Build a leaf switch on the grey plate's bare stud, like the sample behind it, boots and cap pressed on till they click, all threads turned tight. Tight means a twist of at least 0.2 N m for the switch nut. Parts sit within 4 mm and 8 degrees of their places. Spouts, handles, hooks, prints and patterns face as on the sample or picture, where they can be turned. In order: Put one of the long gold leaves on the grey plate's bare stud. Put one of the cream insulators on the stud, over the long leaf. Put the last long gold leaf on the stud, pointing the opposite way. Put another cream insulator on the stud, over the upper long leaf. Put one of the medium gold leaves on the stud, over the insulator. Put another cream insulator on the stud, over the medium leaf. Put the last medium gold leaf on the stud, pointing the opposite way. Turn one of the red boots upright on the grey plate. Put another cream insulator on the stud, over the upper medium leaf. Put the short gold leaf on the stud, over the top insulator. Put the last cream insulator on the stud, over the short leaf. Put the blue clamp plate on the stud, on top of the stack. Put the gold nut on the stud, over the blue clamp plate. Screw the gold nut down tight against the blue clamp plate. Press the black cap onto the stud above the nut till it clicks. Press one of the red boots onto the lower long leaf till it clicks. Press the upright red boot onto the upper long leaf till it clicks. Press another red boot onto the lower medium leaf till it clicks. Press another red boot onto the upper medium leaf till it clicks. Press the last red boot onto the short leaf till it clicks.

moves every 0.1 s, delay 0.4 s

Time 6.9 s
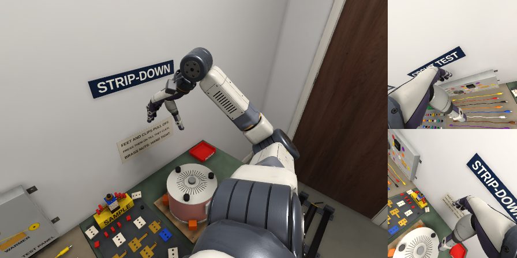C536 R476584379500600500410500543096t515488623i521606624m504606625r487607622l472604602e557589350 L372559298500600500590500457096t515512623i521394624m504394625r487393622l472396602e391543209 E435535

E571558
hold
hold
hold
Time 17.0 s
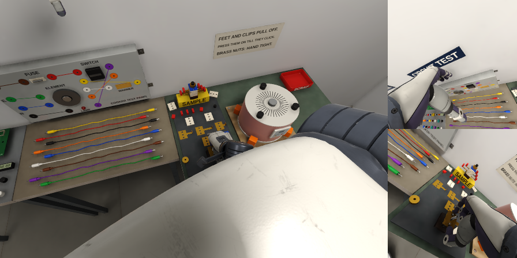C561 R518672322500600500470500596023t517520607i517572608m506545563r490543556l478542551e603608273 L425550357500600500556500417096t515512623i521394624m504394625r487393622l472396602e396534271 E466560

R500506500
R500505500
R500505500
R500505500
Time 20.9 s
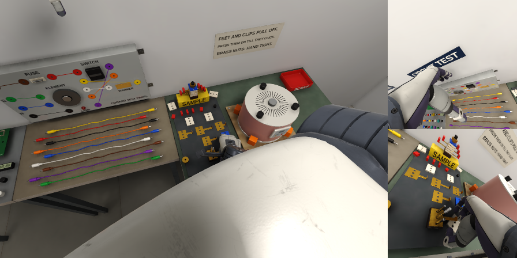C561 R529678324499600500524500597026t516519607i516575608m506544572r490540563l479539557e593616256 L425550357500600500556500417096t515512623i521394624m504394625r487393622l472396602e396534271 E466560

R500500500500500500500r500500501
hold
R499501500
R498504500
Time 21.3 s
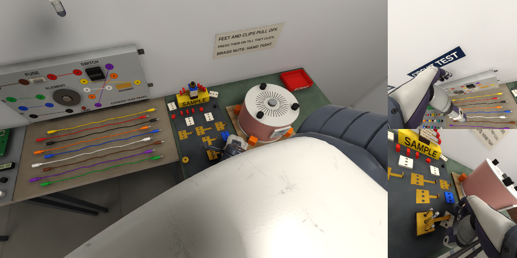C561 R533680324500600500537500593025t516519606i516575607m506544574r490540565l478539559e592616254 L425551357500600500556500417096t515512623i521394624m504394625r487393622l472396602e396534271 E466560

R498507501
R499509500
R500509500
R500506500
R500503500
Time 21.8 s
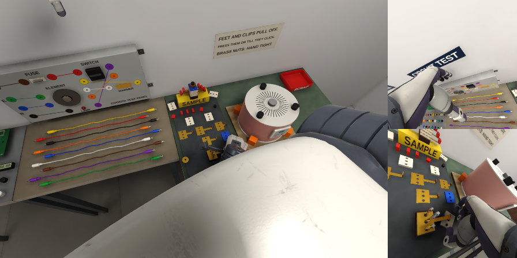C561 R533681324500600500537500593025t516519606i516575607m506544574r490540566l478539559e591617254 L425551357500600500556500417096t515512623i521394624m504394625r487393622l472396602e396534271 E466560

R500501500
R500501500t500504500i500495500
R500502500
Rt500500501i500500501
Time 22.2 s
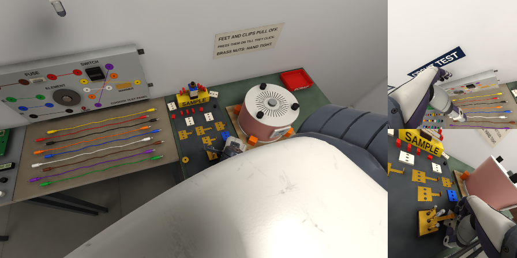C561 R533684324500600500537500593025t516519606i516575607m506544574r490540566l478539559e590618254 L425551357500600500556500417096t515512623i521394624m504394625r487393622l472396602e396534271 E466560

Rt501505499i501496499m500500499r500500499l501500499
Rt501510497i502490496m500500497r500500497l501501497
Rt501514496i502487495
R500502500m500500497r500500497l501500497
Rt501515496i502486495m500500497r500500497l500500498
Rm500500497l500500498
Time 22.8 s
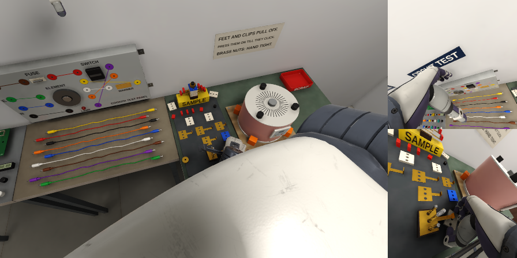C561 R533684324500600500537500593023t516521606i517573607m506544573r490540565l479539558e590618254 L425551357500600500556500417096t515512623i521394624m504394625r487393622l472396602e396534271 E466560

Rm500500497r500500497l500501498
hold
R501502500m500500497r500501497l500501498
R504501499
R507500498m500500497l500501498
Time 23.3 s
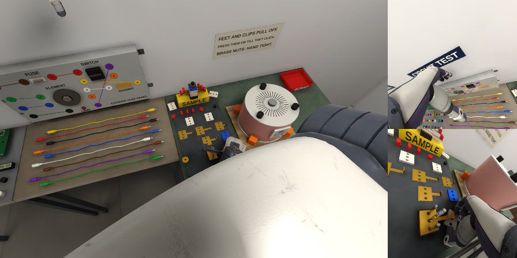C561 R533685324500600500537500593023t516521606i517573607m506544568r490540560l479540554e590618254 L425551357500600500556500417096t515512623i521394624m504394625r487393622l472396602e396534271 E466560

R508500498m500501498r500501499
R508500498
R508499498
R507497498m500501499r499501499
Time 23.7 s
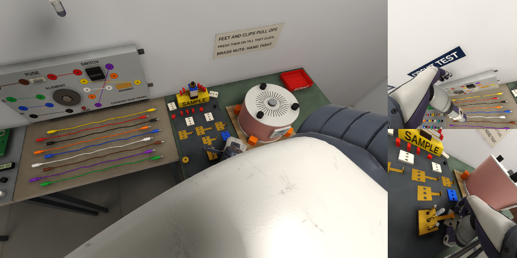C561 R534684324500600500537500593023t517521607i517573607m506544565r490541557l478541552e592617253 L425551357500600500556500417096t515512623i521394624m504394625r487393622l472396602e396534271 E466560

R504491499
R501483500
R500471500
R498462500500499500500e509494504
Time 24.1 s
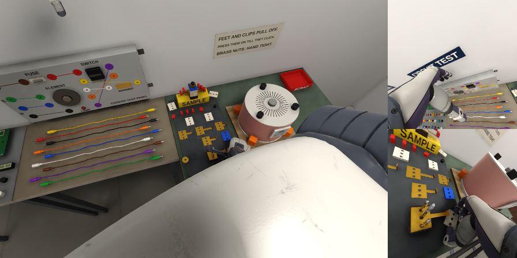C561 R537683323500600500537500593023t517521607i517573607m506545563r490542556l478542551e594615252 L425551357500600500556500417096t515512623i521394624m504394625r487393622l472396602e396534271 E466560

R491461499500495500500e508496510
R484466499500489500500e507497514
R476478499500476500500e513491523
R471488499500465499500e520485534
